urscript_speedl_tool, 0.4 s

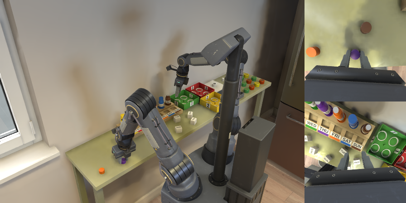R 138 891 1529, -15 99 5, 34 0 94, 37. L -174 1035 1102, -14 97 21, 84 0 54, 27. Camera 1053, -1 53 85, 100 2 0

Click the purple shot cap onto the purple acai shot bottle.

speedl(in_tool([0.000, 0.000, 0.000, 0.00, 0.00, 0.00]), a=5) # right
rq_move(169) # right
speedl(in_tool([0.097, 0.090, -0.064, 0.00, 0.00, 0.00]), a=5) # left
rq_move(254) # left
